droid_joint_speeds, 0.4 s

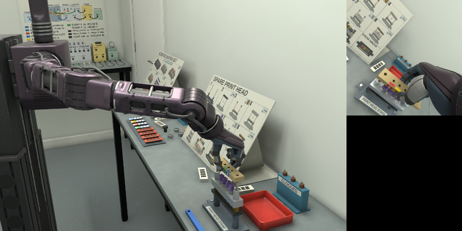R joints 93 59 -103 50 117 -50 -33, 595 -449 158, 0 0 -100, 96 26 0, 21, tips 12 21 105, 20 54 106, 6 55 105, -8 34 48, -18 34 44. Torso joints 712. Base. Camera 420 -1202 559, 5 94 -33, 100 -7 -3

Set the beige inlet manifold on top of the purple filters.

[-0.03, -0.03, -0.09, -0.03, 0.07, 0.06, 0.00, 0.93, 0.000, 0.000, 0.000, 0.000, 0.000, 0.000, 0.000, 0.000, 0.000, 0.000, 0.000, 0.000, 0.000, 0.000, 0.000, 0.004, 0.000, 0.000, 0.000]
